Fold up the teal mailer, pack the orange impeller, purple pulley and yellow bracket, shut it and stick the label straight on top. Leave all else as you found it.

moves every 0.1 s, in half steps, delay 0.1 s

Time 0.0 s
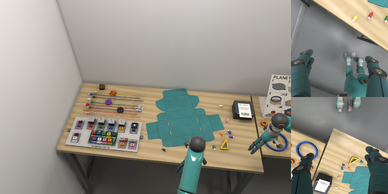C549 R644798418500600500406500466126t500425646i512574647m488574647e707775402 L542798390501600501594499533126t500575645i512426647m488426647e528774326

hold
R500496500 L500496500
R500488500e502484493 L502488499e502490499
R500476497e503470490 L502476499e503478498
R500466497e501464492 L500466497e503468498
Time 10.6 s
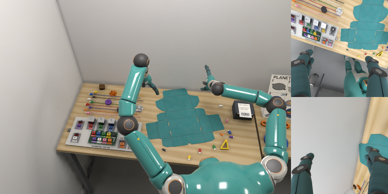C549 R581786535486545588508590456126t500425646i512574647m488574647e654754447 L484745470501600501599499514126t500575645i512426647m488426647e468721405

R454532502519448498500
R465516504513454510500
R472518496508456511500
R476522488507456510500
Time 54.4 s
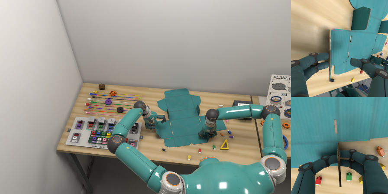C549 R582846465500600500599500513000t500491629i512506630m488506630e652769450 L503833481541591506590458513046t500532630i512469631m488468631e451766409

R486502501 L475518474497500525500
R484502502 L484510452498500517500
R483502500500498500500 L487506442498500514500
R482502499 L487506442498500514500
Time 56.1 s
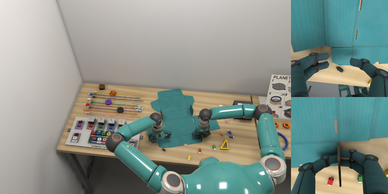C549 R573846465500600500599500516000t500491629i512506630m488506630e643770452 L507841458514599502598486514046t500532630i512469631m488469631e450760407

L500502500
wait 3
Rt500509494i500494498m500495498 L500504497
Rt500501500i500499500m500499500
Rt500498500i500501500m500501500 L499504498
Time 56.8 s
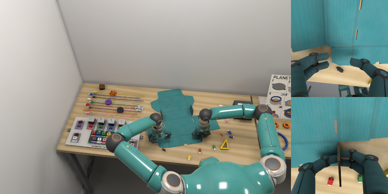C549 R573846465500600500599500516000t500491629i512506630m488506630e643770452 L507841458514599502598486514046t500532630i512469631m488469631e450760407

R500500500t500497499i500503500m500503500 L500504500
R500482500t500496499i500504500m500504500 L500506500
R500458500501500502500t500493499i500509500m500510500 L500506500
R505438506499500508500t500485501i500516500m500517500 L499504498500498500500
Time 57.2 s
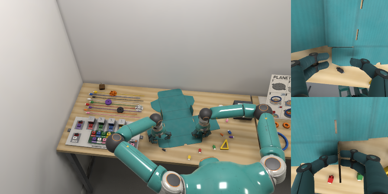C549 R573842465499600500599501516007t500486629i512510630m488510630e644767451 L507842458514599502598486514046t500532630i512469631m488469631e449761407

R514434512496502515500t500481501i500520500m500520500 L500504497
R532448529496502515500t500485501i500516500m500516500 L502506499
R548472544498500511500t500492501 L500506500
R557490549498500507500e548492484 L500506500
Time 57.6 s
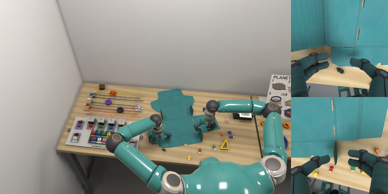C549 R579831471489599498598511516044t500468630i512529630m488529630e655763448 L507843457514599502598486515046t500532630i512469631m488469631e449761407

R560496550498500504500 L499504498
R561500551500500503500 L499504498
R558504554t500500499 L500504500
R554518555 L502504499
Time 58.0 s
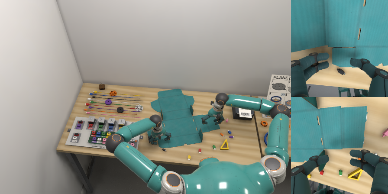C549 R592831482487599498598513515046t500468630i512531630m488531630e663763445 L507844457514599502598486515046t500532630i512469631m488469631e449762407

R547532555500500503500 L499504498
R536546551 L499504498
R527552545 L500504500500498500500
R515552526 L500504500
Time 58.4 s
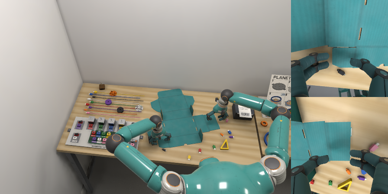C549 R601840494486599497598515515046t500468629i512531630m488531630e663769445 L507845457514599502598486515046t500532630i512469631m488469631e449762407

R507546510
R501526502 L500502497
hold
L500500500
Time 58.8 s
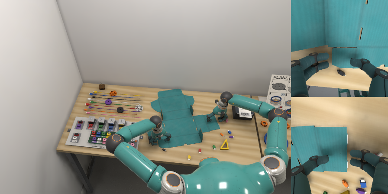C549 R602846495486599498598514515046t500468629i512531630m488531630e662772446 L507845457514599502598486515046t500532630i512469631m488469631e449762407

hold
R500502500 L500502500
R501506502 L502508499
R500512503 L502512499
R498512501 L500514500
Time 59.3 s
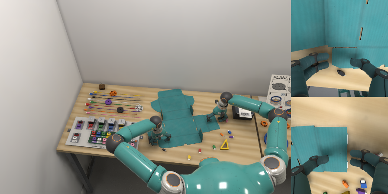C549 R602847495486599498598514515046t500468629i512531630m488531630e662773446 L507847457514599502598486515046t500532630i512469631m488469631e449763407

R499510498 L500512500
R500510500 L502508499
R500508500 L502506499
R494506499i500501501 L506506501e505496506
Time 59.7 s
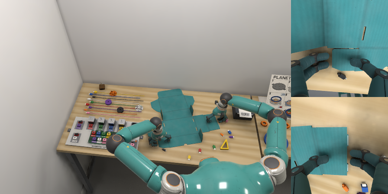C549 R602849495486599498598514515046t500468629i512530630m488531630e662774446 L507849457514599502598486516046t500532630i512469631m488469631e449764407

R490506497m500500501 L510504503
R489506498 L511504502i500499500
R489506498 L510504500
R490506497 L508504501
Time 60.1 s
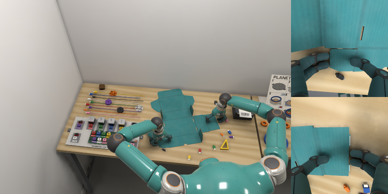C549 R600849495486599498598514515046t500468629i512531630m488531630e660774447 L509849457513599502598487515046t500532629i512469630m488469630e451763409

R490506497 L508504501i500500501
Ri500500502 L508504501m500501501
R493506498m500499501
R493506498498500501500
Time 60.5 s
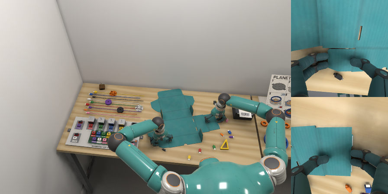C549 R599849495487599498598513515047t500468629i512532630m488532630e660774447 L510849457513599502598487516048t500532629i512468630m488468630e451763409

L506504501
Ri500498501m500498501 Li500502501m500503501
hold
Rm500497501
R493500498i500497501 L506500501i500503501m500504500
R493494498 L506494501
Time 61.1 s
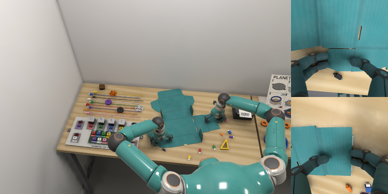C549 R599848495487599498598513515048t500468629i512533631m488533631e660774447 L510848457513599502598487516048t500532630i512467631m488467631e451763409

R493490498m500496500 L507490502
R493484498i500496500 L507488502i500504500m500504500
R493480498m500495499 L508484501i500504499m500505499
R490476497i500495499m500495498 L508480501
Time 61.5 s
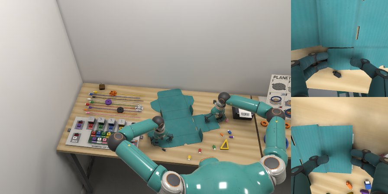C549 R599845495487599498598514515048t500468629i512533632m488533632e660773447 L510846457513599502598487516048t500532630i512467632m488467632e451762409

R485474496m500494498 L511474502i500505498m500506498
R479470496i500494498 L517472502
R475470494m500493497 L521472504i500506498
R474474495i500493497 L524476505i500506498m500507498
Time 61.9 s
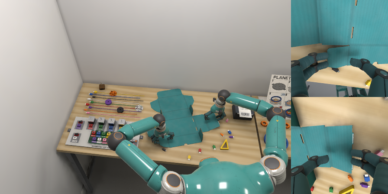C549 R597840495487599498598513515049t500468629i512533632m488533632e659770447 L512841457513599502598487516048t500532630i512467632m488467631e451760409

R479486496m500493497 L518488504i500507498m500507498
L512498503m500507498
R490504497m500494498 Li500506498
Rm500494499
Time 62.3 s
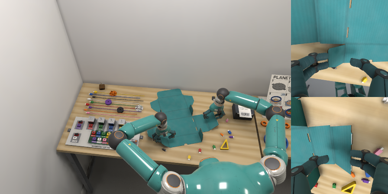C549 R595836494487599498598513515046t500468629i512531630m488531630e658768448 L514838457513599502598487516046t500532629i512469630m488469630e452759410

hold
Li500505500m500505500
R490504497i500495500m500495500 L510504503500502497500m500505501
R482496496499500506500 L518494504501502492500
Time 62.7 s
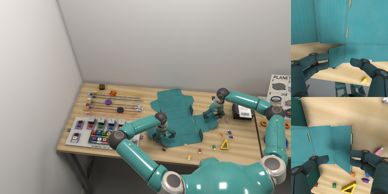C549 R595836494487599498598513515046t500467629i512530629m488531629e658768448 L514838457513599502598487516046t500532629i512469629m488469629e452759410

R471486495497500512500i500496501e497494500 L526486505502502486500
R464482492496500521500 L531484504503502478500i500505500m500505501
R467486493495500529500m500495501 L529488505504502469500i500505501
R476492495494500535500m500497501 L521494504505500464500i500503502m500502502
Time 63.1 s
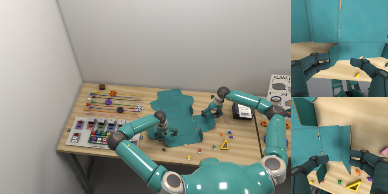C549 R589832494477597497596524515044t500467629i512528629m488528629e658767447 L518834458524597504596476515043t500532629i512472629m488473629e451758408

R484494495493500538500i500500502m500499502 L514498502504500462500i500500503
R489496496492500539500i500502502m500501502 L507500500504500462500i500497503m500496503
R493498498492500539500i500503502m500503502 L503502500505500461500i500495504m500494504
R493500498493500540500i500504502m500504502 L503502500505502461500i500493504m500493504
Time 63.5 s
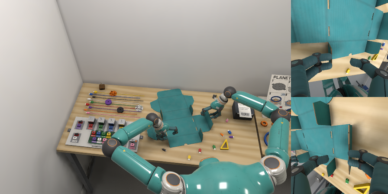C549 R586829493449586492585552513041t500468629i512526630m488526630e667774444 L521831459552585508584448513039t500532630i512476629m488476629e444764399

R493504498493500540500i500505503m500505502 L504504499504502462500i500492504m500491504
R490508497492500539500i500506503m500506502 L507508500504500462500i500491504m500490504
R485512496492500539500i500507503 L508512501504500462500i500490504m500489504e487542480
R479518496494500535500i500508503m500506502 L515508506505500464500i500494501m500497499
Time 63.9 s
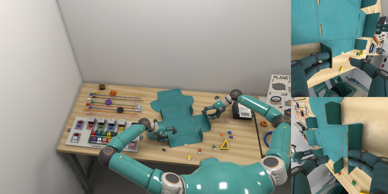C549 R584829492427567489567574510046t500468629i512530632m488530631e671784440 L523832459573568511567426510048t500532630i512467633m488467633e440772393

R474514495496500531500i500504501m500501500 L521512504506498468500i500497500m500501498
R480510497497500520500i500503500m500500499 L525516503505498476500i500499499m500503498
Rm500499499 L528520504502500486500i500501499m500502499
Ri500501499 L528516504
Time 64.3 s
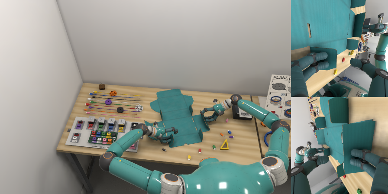C549 R580831492418556488555583509048t500468629i512534632m488531631e670791439 L528834460583554513553416508048t500532630i512465632m488468631e440781393

Ri500499499 L530514503i500502499
L525516503i500502499
Ri500498500 L520522503i500503499
R499502498i500498500 L511518502
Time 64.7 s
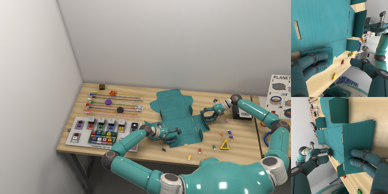C549 R580831492418556488555583509048t500468629i512533631m488531630e670791439 L534838461583554513553416508047t500532629i512468630m488469631e442784396

Ri500498500 Li500502500
Ri500498500
Ri500498500
R501502502499500498500 L500504500i500499501
R509498506502498489500 L496492498500498497500
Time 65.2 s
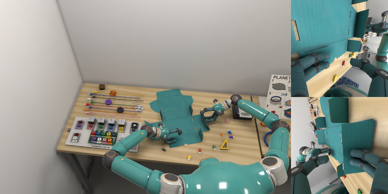C549 R580831492418556487555583508047t500467629i512531631m488531631e670791439 L534838461583554513553416508045t500532629i512470630m488470630e443784396

R517492510506494475500i500499500 L489480496500494497500m500498500
R520490510506496468500 L478476494i500499501
R519498508505498466500 L470482493499498498500i500499501
R519504506505498466500i500501500 L468488494m500501500
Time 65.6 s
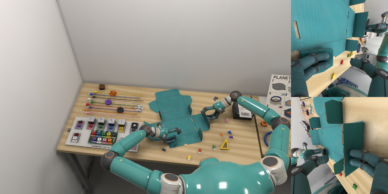C549 R584830494430571488569571512046t500467629i512530631m488531631e668782442 L531834460583553516552415509046t500532629i512469631m488469631e440781392

R519504506507498467500e486456511 L466492495i500499500m500501500
R519508506507500467500 L465494494i500500499
R521510504506500468500 L465492494501502502500t500498500i500502499m500503500
R522520503505500466500 L475474497510508507500t500496500i500504500m500505500
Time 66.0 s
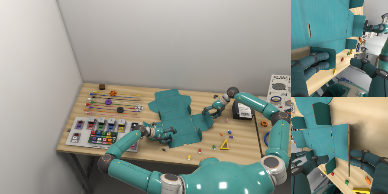C549 R588831495450586491585551516047t500468629i512531631m488531631e665774444 L523832458583553516552415510046t500532630i512469631m488469631e438779388

R524518502506500468500 L487448502522516516500t500496500i500505500m500505500
R522510476508500477500 L505450514530524520500t500494500i500505500m500505500
R520498447510500487500 L521468524533528520500i500505500m500505500
R520490430511500492500 L535490536534528519500i500505500m500505500e525494549
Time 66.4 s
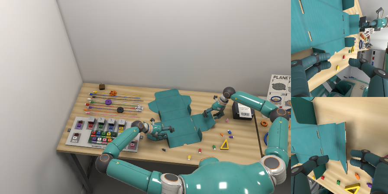C549 R593834491468595495593532518047t500468629i512531631m488531631e668769443 L522823460579560514562422487036t500527630i512474631m488475631e439774390

R516488425511502494500t500502500i500497500m500497500 L545508543536528518500t500498500i500505500m500505500
R509488426514502495500t500504500i500495500m500495500 L549516548536528518500t500498500i500505500m500505500
R502490426517500492500t500504500m500495500 L550520550536530518500t500497500i500505500m500505500
R484488439524502492500t500506500i500495500m500495500 L550518550536530518500t500496500i500505500m500505500
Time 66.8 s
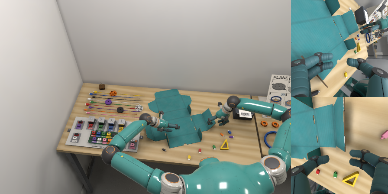C549 R596832475473596506595526520041t500470629i512528631m488528631e677764436 L531825470573567514565439454027t500524630i512480631m488480631e447776403

R463492455531502494500i500495500m500496500 L549520548536528518500t500496500i500505500m500505500
R451494465533502497500 L549520548538528517500t500496500i500505500m500505500
R445494471536502498500t500503500i500495500m500495500 L549522548536530515500t500496500i500505500m500505500
R448498477535504496500i500495500m500495500e445508537 L546530548536532515500t500496500i500505500m500505500
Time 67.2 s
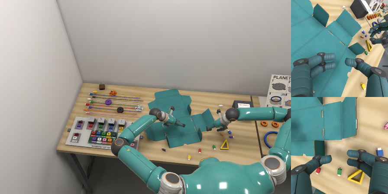C549 R590830467476594525596518523032t500474629i512524631m488524631e675763438 L541829479568572517559461429018t500520630i512484631m488485631e454779412

R447506483534506495500t500505500i500495500m500495500e430516543 L542542546535532513500t500496500i500505500m500505500
R446520491534508492500t500509500i500495500m500495500e414532545 L537556545533532510500t500495500i500505500m500505500
R449530499533510490500t500503500i500495500m500495500 L531560544532530509500t500495500i500505500m500505500
R466542505524508492500t500503500i500496500m500495500 L520562530520522507500t500495499i500505500m500505500
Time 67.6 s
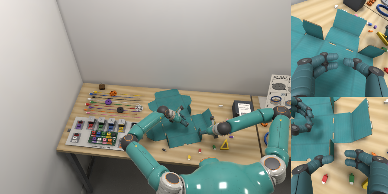C549 R577832463483584552597506522020t500481630i512518631m488518631e655769449 L551839491565574519538490408007t500515630i512491631m488492631e469788422

R486546511515506494500t500501500i500495500m500495500 L511550514511512504500t500495499i500505500
R497532510508504497500t500502501i500495500m500495500 L504528505t500495500i500503500
Rt500504500i500495500m500495500 Lt500496500
Rt500504500i500495500m500495500 Lt500496500
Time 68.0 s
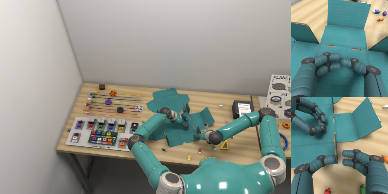C549 R573839465489579561598500518012t500483630i512512631m488512631e649775450 L553847495564574520531499405000t500509630i512496631m488497628e472792423

Rt500505500i500495500m500495500 Lt500498498i500503498m500501501
Rt500504500i500495500m500495500 Lt500493495i500507496m500505499
Rt500504500i500495500m500495500 Lt500488491i500511493m500509496
Rt500505500 Lt500491493i500508495m500507497
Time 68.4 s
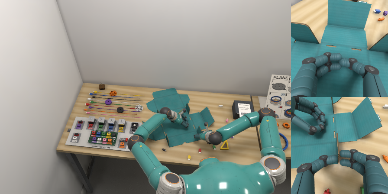C549 R574840465489579561598500518002t500488630i512507631m488507631e649775450 L553847495564574520531500405000t500506628i512498629m488498628e473792423

Rt500504497i500496498m500497498 Lt500495497i500504498m500504499
Rt500509492i500492494m500493494 Lt500500501i500500501m500500501
Rt500514488i500488491m500489491 Lt500502501i500498501m500498502
Rm500490493 L499510496t500502501
